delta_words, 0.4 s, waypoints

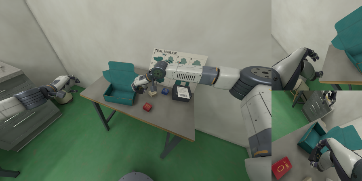R 29 426 457, 6 97 25, -97 1 23, 44, tips 15 18 124, 24 78 125, 6 78 125, -10 42 56, -22 42 51. L -374 369 433, 12 82 55, 0 56 -83, 43, tips 15 -18 125, 24 -76 126, 6 -76 126, -10 -40 67, -22 -39 59. Base. Head 0 43. Camera 1342, 0 68 73, 100 0 0

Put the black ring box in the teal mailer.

R left 151 down 3 away 57 tipaway 2 ccw 1 close 15t501514498i499492499m500494499r500499500l501499500 L right 0 tipaway 0 close 1t500500500i500500500m500499501r500500500l500500500 B500500500
